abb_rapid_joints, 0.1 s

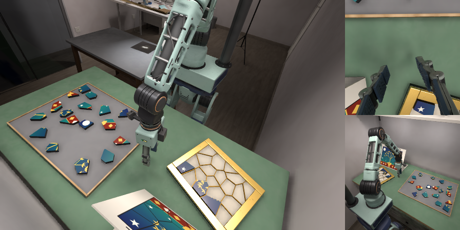R joints -26 43 -16 105 20 34 72, 498 120 70, 0 1 -100, -96 -28 0, 56. Torso joints 405. Base. Camera 754 327 628, -62 -33 -71, -56 82 11
MoveAbsJ [-26.5,42.9,-15.8,105.5,19.9,34.2,72.2], vmax, fine, tool0;
g_MoveTo 56.3;
Set_torso [405.4];
Set_base [0.0,0.0,0.0];

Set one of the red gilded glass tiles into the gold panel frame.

MoveAbsJ [-17.7,42.4,-13.4,106.0,17.0,33.6,59.0], vmax, fine, tool0;
Set_base [-0.1,0.2,0.0];
